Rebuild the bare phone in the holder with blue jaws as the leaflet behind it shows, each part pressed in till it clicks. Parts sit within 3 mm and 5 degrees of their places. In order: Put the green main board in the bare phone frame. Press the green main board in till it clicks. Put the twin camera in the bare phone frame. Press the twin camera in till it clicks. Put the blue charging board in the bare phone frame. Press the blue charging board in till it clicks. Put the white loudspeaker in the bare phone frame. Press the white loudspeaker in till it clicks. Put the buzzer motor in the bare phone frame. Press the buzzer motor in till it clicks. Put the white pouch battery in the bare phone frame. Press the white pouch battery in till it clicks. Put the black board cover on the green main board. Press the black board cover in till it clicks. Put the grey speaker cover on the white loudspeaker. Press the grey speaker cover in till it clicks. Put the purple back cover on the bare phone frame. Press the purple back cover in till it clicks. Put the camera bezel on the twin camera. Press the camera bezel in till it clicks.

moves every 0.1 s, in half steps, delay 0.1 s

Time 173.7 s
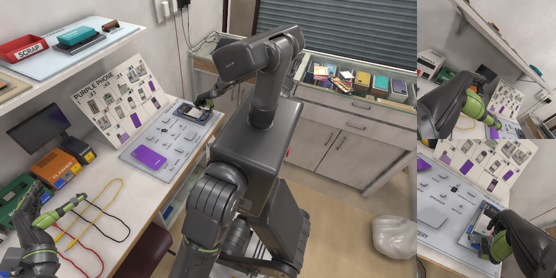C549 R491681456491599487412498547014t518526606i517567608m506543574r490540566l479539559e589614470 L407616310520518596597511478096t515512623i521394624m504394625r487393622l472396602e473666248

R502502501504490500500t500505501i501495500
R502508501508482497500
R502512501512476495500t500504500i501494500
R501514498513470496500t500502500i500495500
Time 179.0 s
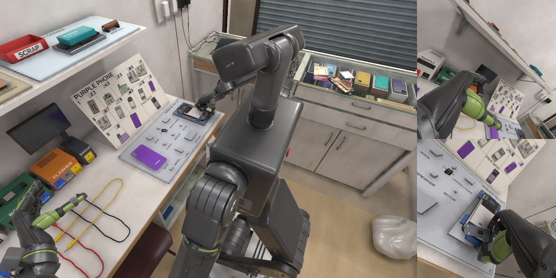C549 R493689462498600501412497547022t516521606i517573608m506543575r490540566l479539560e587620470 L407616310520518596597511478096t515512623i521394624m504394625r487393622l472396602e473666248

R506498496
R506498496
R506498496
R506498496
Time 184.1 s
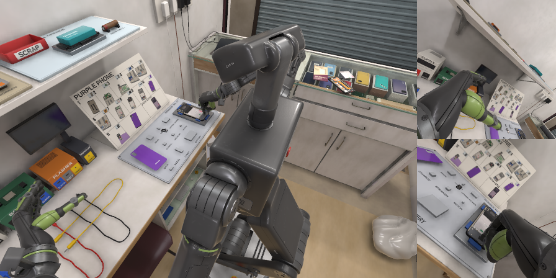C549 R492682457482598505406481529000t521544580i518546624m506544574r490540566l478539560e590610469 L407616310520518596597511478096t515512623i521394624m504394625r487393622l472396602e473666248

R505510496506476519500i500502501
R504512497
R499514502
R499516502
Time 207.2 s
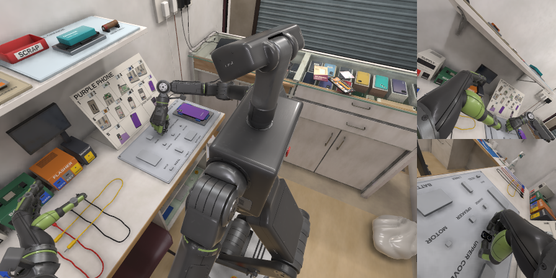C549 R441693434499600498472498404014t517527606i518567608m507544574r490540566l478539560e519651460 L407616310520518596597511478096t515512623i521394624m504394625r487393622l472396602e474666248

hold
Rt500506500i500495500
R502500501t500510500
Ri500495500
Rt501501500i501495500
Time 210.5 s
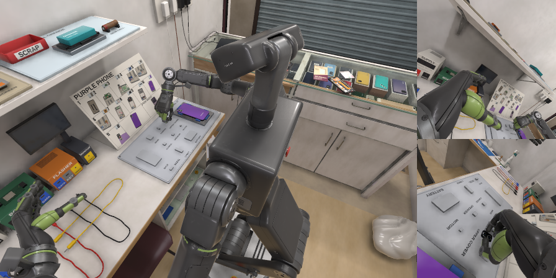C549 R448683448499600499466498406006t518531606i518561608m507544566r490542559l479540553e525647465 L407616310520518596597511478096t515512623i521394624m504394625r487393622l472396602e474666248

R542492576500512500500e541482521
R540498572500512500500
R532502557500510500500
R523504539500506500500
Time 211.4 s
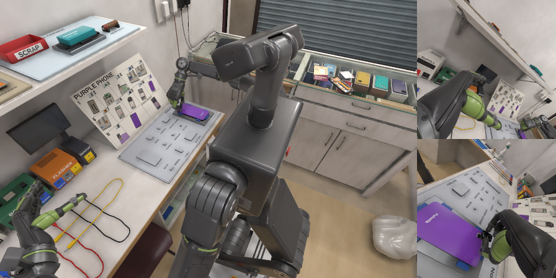C549 R458683468499600499455498411006t518531606i518561608m507544566r490542559l479540553e536643470 L407616310520518596597511478096t515512623i521394624m504394625r487393622l472396602e474666248

hold
R501498498
hold
R501498498
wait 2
R503498499
R505504498
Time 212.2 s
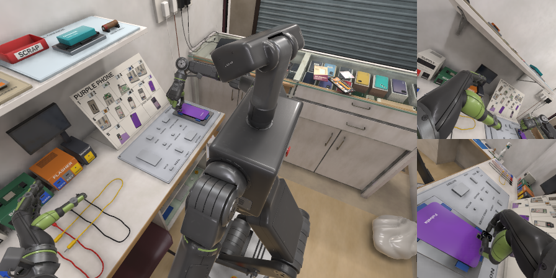C549 R458683468499600499456498410006t518531606i518561608m507544566r490542559l479540553e536643470 L407616310520518596597511478096t515512623i521394624m504394625r487393622l472396602e474666248

R510514498500502500500
R509520500
R506520501500502500500
R503514499
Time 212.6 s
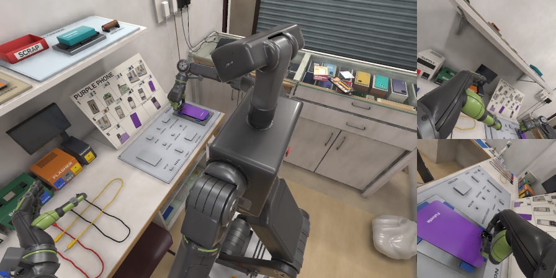C549 R459686468499600499455498411006t518531606i518561608m507544566r490542559l479540553e538644470 L407616310520518596597511478096t515512623i521394624m504394625r487393622l472396602e474666248

hold
R503500499
hold
Rt499501500i501496498
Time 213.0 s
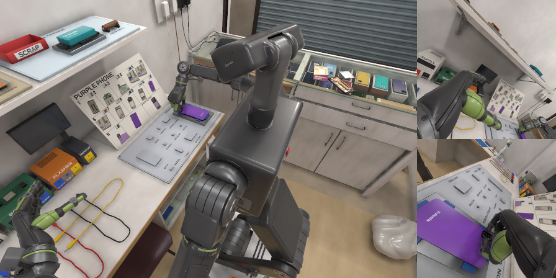C549 R459687467499600499454498411006t518531606i518561608m507544566r490542559l479540553e538645470 L407616310520518596597511478096t515512623i521394624m504394625r487393622l472396602e474666248

Ri500498499
Rt500500499i500501500
Rt501498499i500502500
Rt500496500i499503500
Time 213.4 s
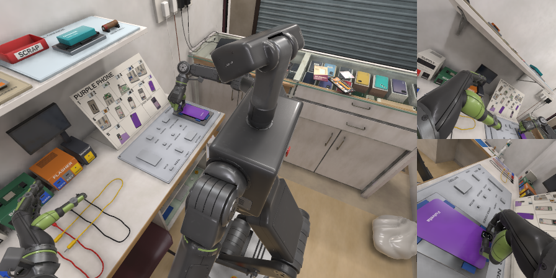C549 R459687467499600499454498411007t517531606i518562608m507544566r490542559l479540553e538645470 L407616310520518596597511478096t515512623i521394624m504394625r487393622l472396602e474666248

Rt500498501i499503500m500500502r500500502l500500502
Rm500500505r500500503l500500503
Ri500501500m500500506r500500504l500500503
Rm500500505
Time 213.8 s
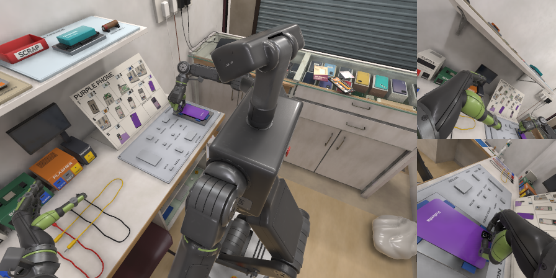C549 R459687468499600499454498411011t517529606i517565608m507544570r490542561l478540556e538645470 L407616310520518596597511478096t515512623i521394624m504394625r487393622l472396602e474666248

R502494501t500499500l500500502
R502490501r500500502
R503482499m500500501
R503472499l500499501
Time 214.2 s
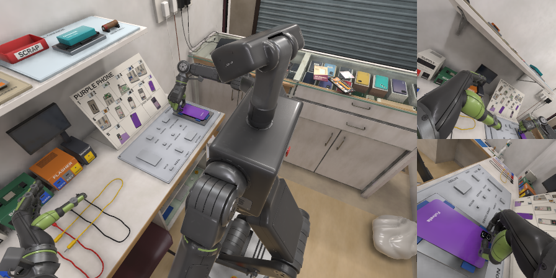C549 R459686468499600499454498411012t517528606i518565608m507544573r490541564l478540558e538645470 L407616310520518596597511478096t515512623i521394624m504394625r487393622l472396602e474666248

R502468501r500499501
R502470501
R503480499r500499501l501500501
hold
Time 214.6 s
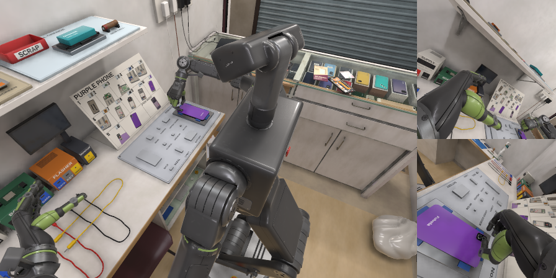C549 R459680468499600499454498411012t517528606i518565608m507543574r490541565l478539559e538643471 L407616310520518596597511478096t515512623i521394624m504394625r487393622l472396602e474666248

R500496500l501500501
hold
R503498499
R503508499
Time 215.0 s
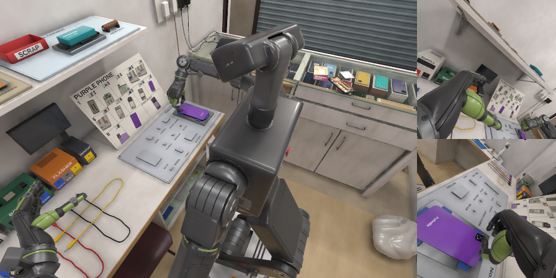C549 R459680468499600499454498411012t517528606i518565608m507543574r490540566l479539560e538642471 L407616310520518596597511478096t515512623i521394624m504394625r487393622l472396602e474666248

R499526502499500502500
R499536502
R500532500
R500520500500502500500
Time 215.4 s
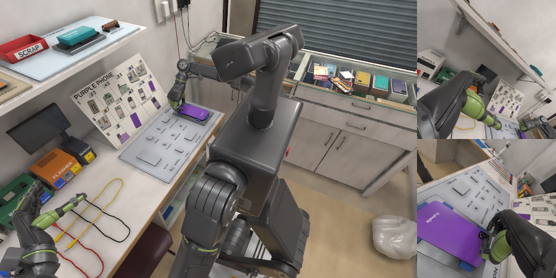C549 R459686468498600498454498411012t517528606i518565608m507543574r490540566l479539560e538644470 L407616310520518596597511478096t515512623i521394624m504394625r487393622l472396602e474666248

R502508501
hold
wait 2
Rt500505500i501495500
hold
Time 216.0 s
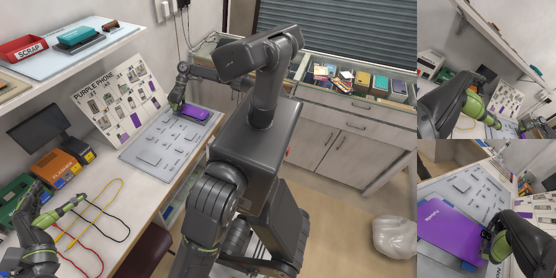C549 R459688468498600498454498411012t517528606i518565608m507543574r490540566l479539560e537645470 L407616310520518596597511478096t515512623i521394624m504394625r487393622l472396602e474666248

hold
Rt500502500i500499500
Rt500499499i500498499l500500499
Rm500500498r500500498l500500498
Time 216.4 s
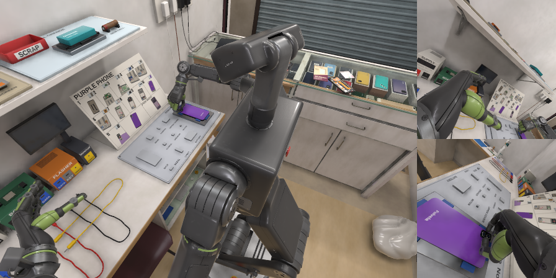C549 R459687468498600498454498411006t517532607i518562608m507543574r490540566l479539560e538645470 L407616310520518596597511478096t515512623i521394624m504394625r487393622l472396602e474666248

Rt500500499i500496499m500500497r500500497l500500497
Rm500500497
Rm500500498r499501498
Rm500500498l500500499
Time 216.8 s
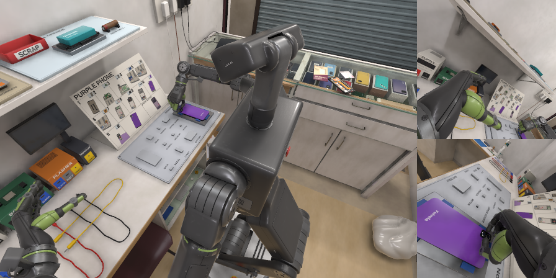C549 R458687468498600498454498411006t517531606i518561608m507544571r491540563l479539557e537645470 L407616310520518596597511478096t515512623i521394624m504394625r487393622l472396602e474666248

hold
Rr500500499
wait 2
Ri500499499
Ri500499500
Rt500498500i500502500
Rt500495501i500504500
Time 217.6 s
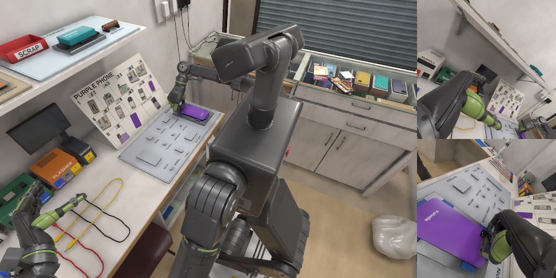C549 R458687468499600498454498411006t518531606i518561608m507544569r490541562l479539556e537645470 L407616310520518596597511478096t515512623i521394624m504394625r487393622l472396602e474666248

Rt500497500
Rt500499500i499504500m500500501r500500501l500500501
Ri500502500m500500503r500500502l500500502
Rm500500504
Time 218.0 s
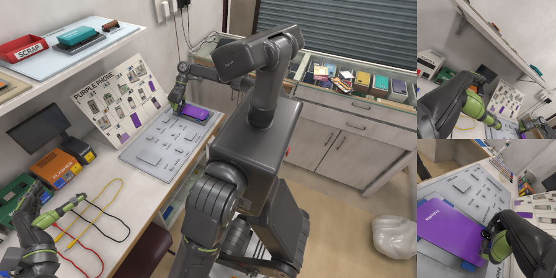C549 R459688468499600498454498411012t517528606i518565608m507544569r490541562l478539556e538645470 L407616310520518596597511478096t515512623i521394624m504394625r487393622l472396602e474666248

Ri500500499r500500502l500500502
Rr500500502
Rm499500501r500500502l501500501
Rl501500501
R501496498m500500501
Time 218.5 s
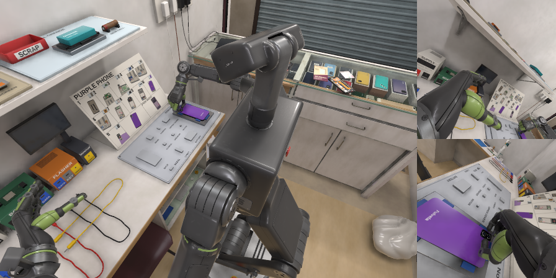C549 R459688468499600498454498411012t517528606i517566607m506543574r490541565l479539559e538645470 L407616310520518596597511478096t515512623i521394624m504394625r487393622l472396602e474666248

R501492498
R500484500
R501474503i500499500
R498468504
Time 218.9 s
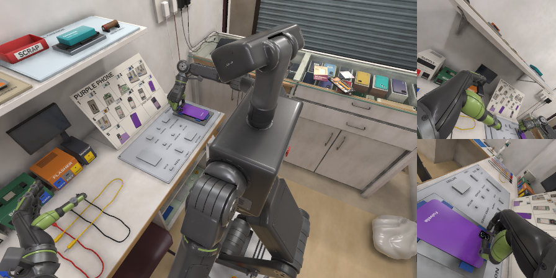C549 R458686468499600498454498411012t517528606i517566608m506543574r490541566l479539560e537645470 L407616310520518596597511478096t515512623i521394624m504394625r487393622l472396602e474666248

R496466503
R497476501
R500488500
R500496500
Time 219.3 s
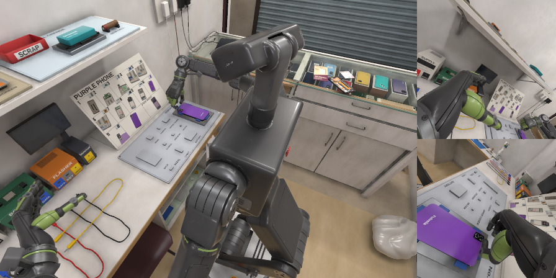C549 R457680468499600498454498411012t517528606i517566608m506543574r490541566l479539560e536643470 L407616310520518596597511478096t515512623i521394624m504394625r487393622l472396602e474666248

hold
hold
Rt504502501i500503502m500500501
Rt525514502i498522509m499501515r500499507l500500501
Rt542532495i500547508m497530546r499507532l499500516
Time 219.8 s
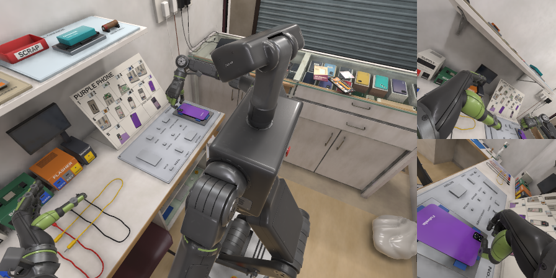C549 R457680468499600498454498411012t521529607i517568609m506543575r490541566l479539560e536642470 L407616310520518596597511478096t515512623i521394624m504394625r487393622l472396602e474666248

Rt542548482i506563492m497583543r494547553l493521540
Rt521555470i510552481m499600512r494592532l482564536
Rt496547469i508524486m501572484r494590500l480579508
Rt487528481i505509492r497552481l486555488
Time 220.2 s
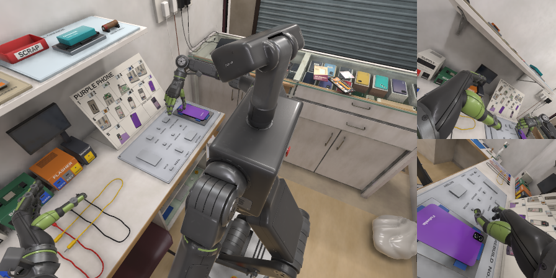C549 R457680468499600498454498411036t570585586i524637603m504633618r484609620l466581605e536643470 L407616310520518596597511478096t515512623i521394624m504394625r487393622l472396602e474666248

Rt493510491i501499501m500506495r499515489l497517491
Rt498494505i494479517m499479513r500494504l500502498
Rt495479513i491446528m499431515r502456517l502483509
Rt484465514i492421521m501405481r505414497l511443507
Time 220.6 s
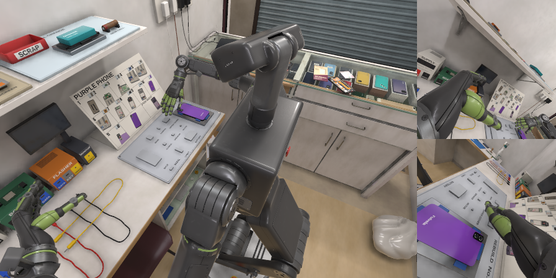C549 R457680468499600498454498411016t558599577i522627612m503633618r483633609l459615593e536643470 L407616310520518596597511478096t515512623i521394624m504394625r487393622l472396602e474666248

Rt472457504i498431505m503426453r507416459l518427478
Rt471462495i501461497m502468456r506452447l514446461
Rt480476493i501488497l509483465
Rt491491495i500499500m500500493l503498484
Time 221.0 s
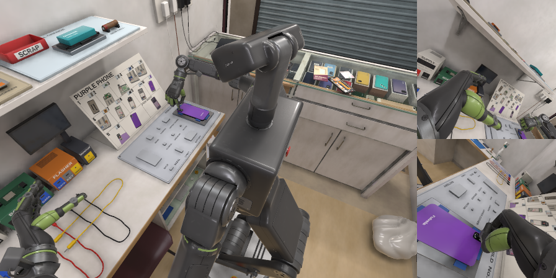C549 R457680469499600498454498411000t531552585i518545624m506544578r490540572l476539570e536643470 L407616310520518596597511478096t515512623i521394624m504394625r487393622l472396602e474666248

Ri499505501m500500497r500500497l501500494
R505500503493500505500t494498496
R510506507480500512500t497498499i500498500
R513510509472500515500t498498499i500498500e514512498
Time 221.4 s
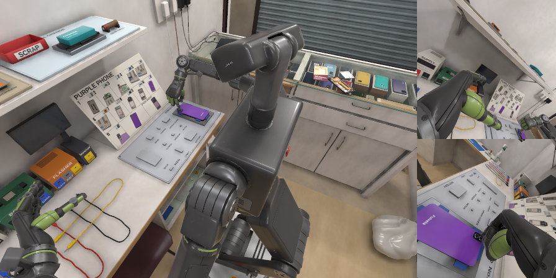C549 R458680469496600494454493412000t523546581i517548624m506543574r490540566l478539560e536643470 L407616310520518596597511478096t515512623i521394624m504394625r487393622l472396602e474666248

R513512509469500518500
R511512505475500514500i500501500
R504514500
R501512498497500501500
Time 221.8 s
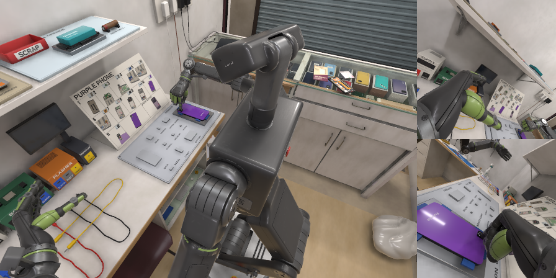C549 R459683470486596475456471415000t521544580i518546624m506543574r490540566l478539560e539646469 L407616310520518596597511478096t515512623i521394624m504394625r487393622l472396602e473666248

R503516499
R503522499i500501500
R503526499
R503528499i499504501
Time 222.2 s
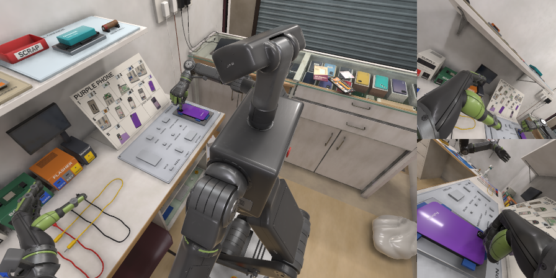C549 R459683470485595474456470415000t521544580i518545623m506543574r490540566l478539560e538647469 L407616310520518596597511478096t515512623i521394624m504394625r487393622l472396602e473666248

R504532500
Ri499505502
hold
Ri499503501
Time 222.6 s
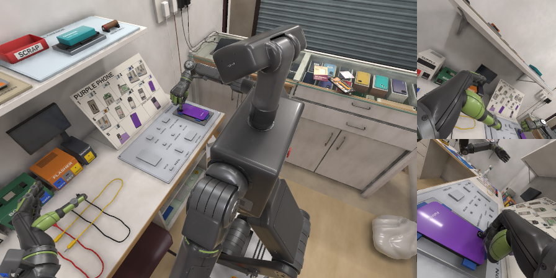C549 R459683470484595474456470415000t521544580i518546624m506543574r490540566l478539560e538647469 L407616309520518596597512478096t515512623i521394624m504394625r487393622l472396602e473666248

Ri499505501
R501528498
R501518498
R503508499i498508503
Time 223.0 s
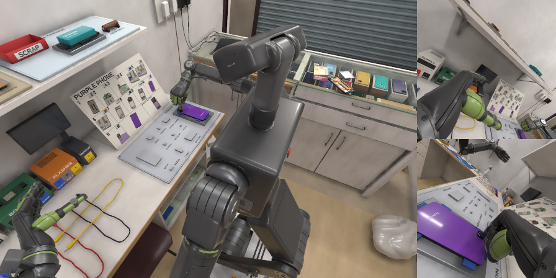C549 R459683470484595474456470415000t521544580i517547624m506543574r490540566l478539560e538647469 L407616309520518596597511478096t515512623i521394624m504394625r487393622l472396602e473666248

R502498501i498509503
R501488498i499503502
R501480498i499503501
R503480499i501494498
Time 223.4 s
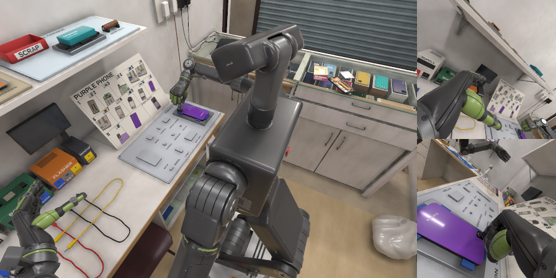C549 R459682470486596474456471415000t521544580i516554626m506543574r490540566l478539560e538647469 L407616310520518596597511478096t515512623i521394624m504394625r487393622l472396602e473666248

hold
hold
Ri500498499
Ri500497499
R503482499
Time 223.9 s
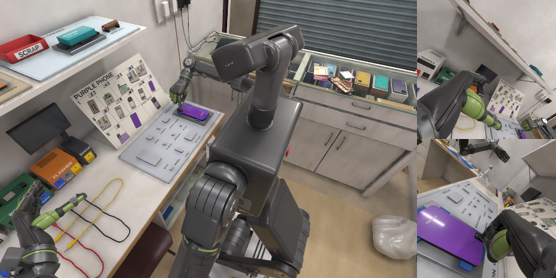C549 R459680470486596475456471415000t521544580i517548624m506543574r490540566l478539560e538646470 L407616310520518596597511478096t515512623i521394624m504394625r487393622l472396602e473666248

R503454499
R509442505500510504500i500500501
R521454511500526509500
R532470516498538513500i500502501e597492512
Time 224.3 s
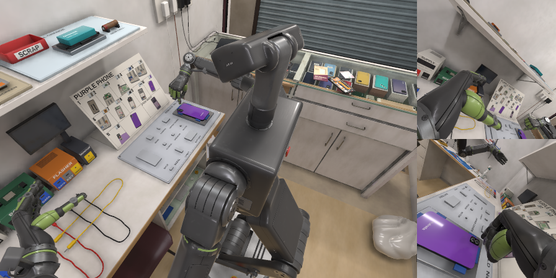C549 R459673470484596475454471416000t521544580i517546624m506543574r490540566l478539560e541644471 L407616310520518596597511478096t515512623i521394624m504394625r487393622l472396602e473666248

R536480518499546515500
R536484518498548517500
R534486517498550517500
R534486517498550517500
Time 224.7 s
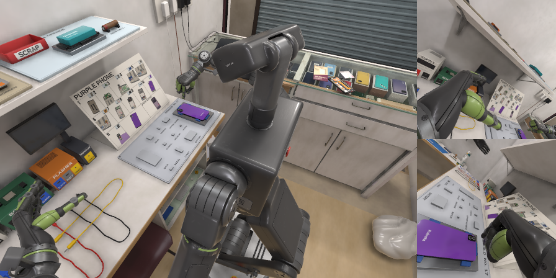C549 R466668474467593482433464435000t521544580i518548625m506543574r490540566l478539560e563641472 L407616310520518596597511478096t515512623i521394624m504394625r487393622l472396602e473666248

R535486516498548517500
R528488512499540515500e574420491
R516492508499526511500e543432495
R510494507501516507500
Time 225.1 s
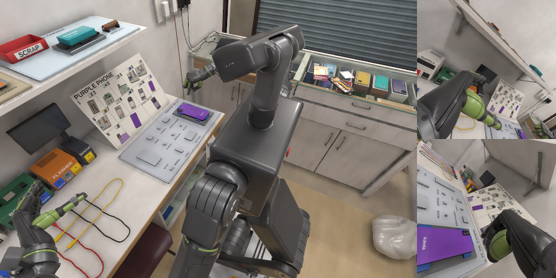C549 R472665477452588494420454461000t521544580i517548625m506543574r490540566l478539560e584628470 L407616310520518596597511478096t515512623i521394624m504394625r487393622l472396602e473666248

R507496504500512504500
R507496504500512504500
R507496504500514504500
R506494501500512504500e507464499
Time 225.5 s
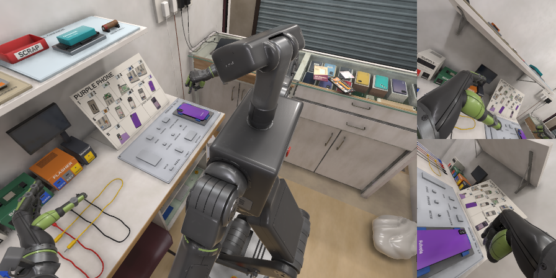C549 R474664478448586499418451470000t521544580i518548625m506543574r490540566l478539560e588618470 L407616310520518596597511478096t515512623i521394624m504394625r487393622l472396602e473666248

R508496502500512504500
R509496505500512504500
R509496505501510503500
R508496502500508504500
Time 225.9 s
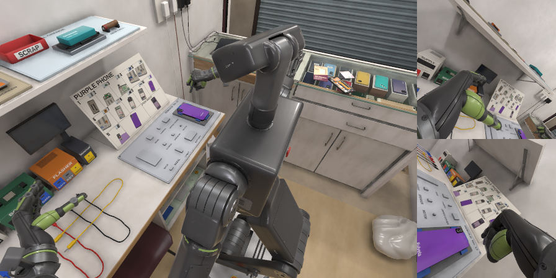C549 R475664480446584504417448479000t521544580i518548625m506543574r490540566l478539560e589612469 L407616310520518596597511478096t515512623i521394624m504394625r487393622l472396602e473666248

R506498501500510504500
R506496501500510504500
R508498502500508504500
R508498502500508504500
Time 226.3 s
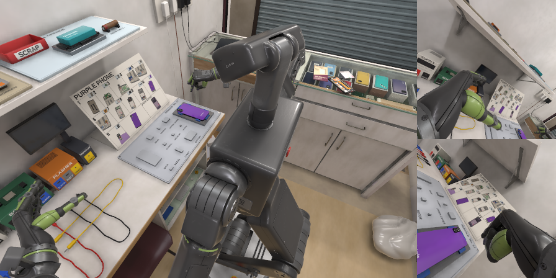C549 R477663480445583508417446485000t521544580i517548625m506543574r490540566l478539560e592613468 L407616310520518596597511478096t515512623i521394624m504394625r487393622l472396602e473666248

R507496504500510504500
R507498504499510502500
R506498501499508502500
R512496504500516504500
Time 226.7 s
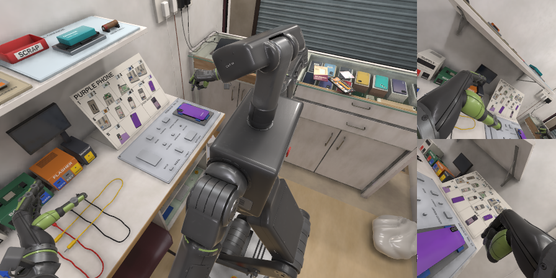C549 R478663481443581512418444491000t521544580i517548625m506543574r490540566l478539560e595615466 L407616310520518596597511478096t515512623i521394624m504394625r487393622l472396602e473666248

R520492510499530511500
R526490511500540513500
R529488513499546515500e530516477
R529490513499548515500e518500487
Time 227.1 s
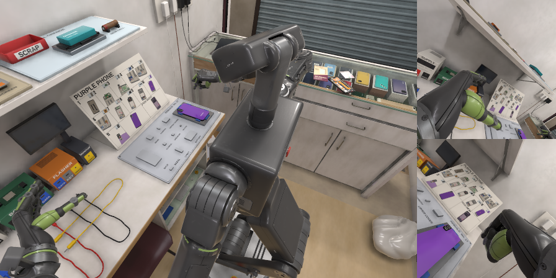C549 R482662483441578523422438508000t521544580i517548625m506543574r490540566l478539560e601619462 L407616310520518596597511478096t515512623i521394624m504394625r487393622l472396602e473666248

R528490515498548517500e506490496
R527488514500548518500
R526488515501548516500
R524488515499546515500
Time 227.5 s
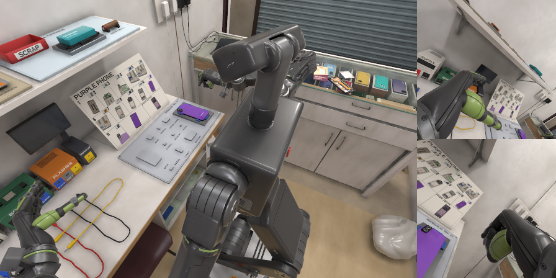C549 R488659487444571542438430534000t521544580i517548625m506543574r490540566l478539560e603618461 L407616310520518596597511478096t515512623i521394624m504394625r487393622l472396602e473666248

R520490513498536513500
R514494507501526507500
R507498504501514503500
hold
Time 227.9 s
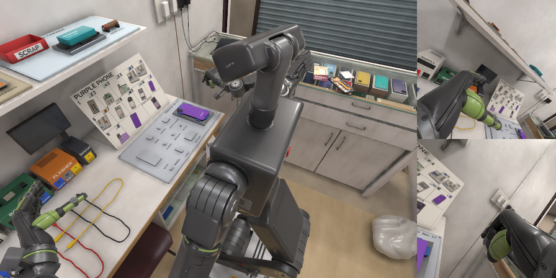C549 R493657490450567555455425549000t521544580i517548625m506543574r490540566l478539560e598618464 L407616310520518596597511478096t515512623i521394624m504394625r487393622l472396602e473666248

hold
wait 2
R500498500
R497498501
hold
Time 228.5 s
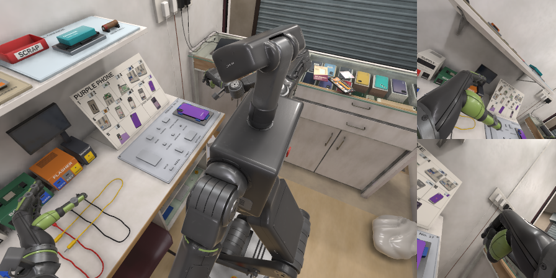C549 R493657490452566557457425550000t521544580i518548625m506543574r490540566l478539560e598618464 L407616310520518596597511478096t515512623i521394624m504394625r487393622l472396602e473666248

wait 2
Rt500500501i500501500
Rt499500511i499512503m500500507r500500502
Rt497488534i499532505m499505525r499498516l501498508
Rt495462542i499547501m498530544r498517544l500504531
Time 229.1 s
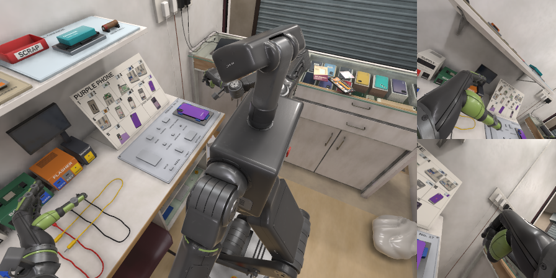C549 R493657490452566557457425550000t521544583i517549625m506543576r490540567l478539560e597618465 L407616310520518596597511478096t515512623i521394624m504394625r487393622l472396602e473666248

Rt496449530i504540498m498552541r497550552l495532547
Rt497458509i505528495m499551522r498565534l496566531
Rt499477498m500534506r499544510l496556510
Rm500516500r500519499
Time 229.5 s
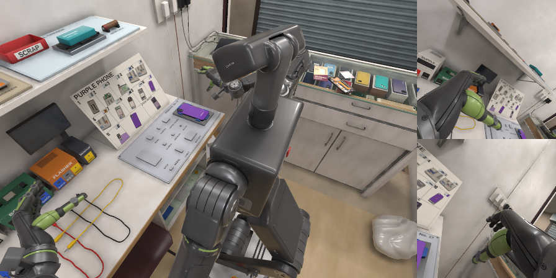C549 R493657490452566557457425550091t516493624i520602625m504596625r487593623l474586609e597618465 L407616310520518596597511478096t515512623i521394624m504394625r487393622l472396602e473666248

Rr500509499l499510495
Rr500506499
Rl499504498
hold
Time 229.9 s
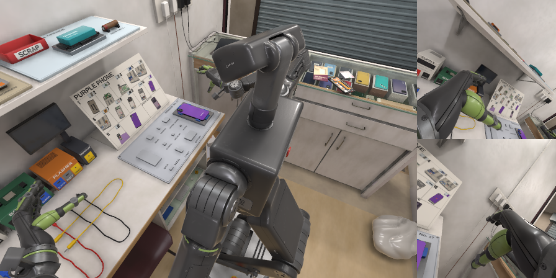C549 R493657490452566557457425550096t515488623i521602625m504606625r487606622l473601604e597618465 L407616310520518596597511478096t515512623i521394624m504394625r487393622l472396602e473666248

hold
hold
hold
hold
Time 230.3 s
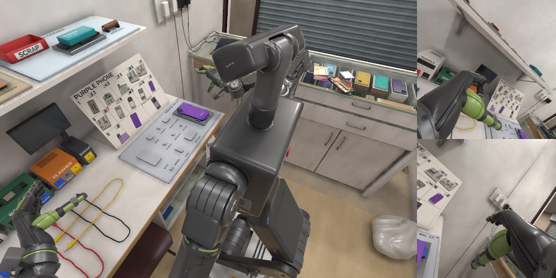C549 R493657490452566557457425550096t515488623i521602625m504606625r487607622l472604602e597618465 L407616310520518596597511478096t515512623i521394624m504394625r487393622l472396602e473666248

hold
hold
hold
hold
